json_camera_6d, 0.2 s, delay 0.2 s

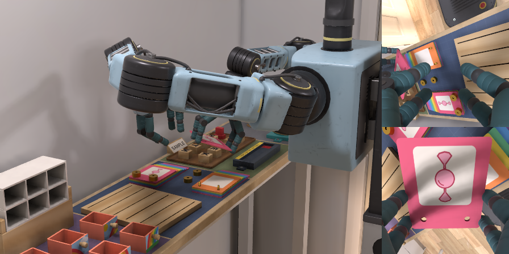R 61 38 1602, -34 93 16, 90 27 35, 84, tips 19 -50 131, 19 50 131, -19 50 131, -19 -50 131. L -55 14 1465, 43 77 47, -68 61 -39, 34, tips 19 25 131, 19 -25 131, -19 -25 131, -19 25 131. Base. Camera 1455, -1 -96 -29
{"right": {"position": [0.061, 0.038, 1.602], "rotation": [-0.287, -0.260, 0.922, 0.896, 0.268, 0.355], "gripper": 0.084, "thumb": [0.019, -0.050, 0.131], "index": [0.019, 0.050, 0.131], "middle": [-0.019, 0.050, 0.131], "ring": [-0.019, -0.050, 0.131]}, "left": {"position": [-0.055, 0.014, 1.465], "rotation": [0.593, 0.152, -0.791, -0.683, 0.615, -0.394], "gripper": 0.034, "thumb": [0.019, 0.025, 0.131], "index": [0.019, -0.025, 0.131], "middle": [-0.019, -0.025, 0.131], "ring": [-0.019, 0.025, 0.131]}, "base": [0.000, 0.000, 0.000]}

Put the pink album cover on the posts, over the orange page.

{"right": {"position": [0.073, 0.065, 1.634], "rotation": [0.189, -0.280, 0.941, 0.973, 0.184, -0.141], "gripper": 0.069, "thumb": [0.019, -0.034, 0.132], "index": [0.019, 0.026, 0.131], "middle": [-0.019, 0.026, 0.131], "ring": [-0.019, -0.028, 0.131]}, "left": {"position": [-0.049, 0.048, 1.451], "rotation": [0.404, 0.274, -0.873, -0.891, 0.332, -0.309], "gripper": 0.034, "thumb": [0.019, 0.025, 0.131], "index": [0.019, -0.025, 0.131], "middle": [-0.019, -0.025, 0.131], "ring": [-0.019, 0.025, 0.131]}, "base": [0.000, 0.000, 0.000]}
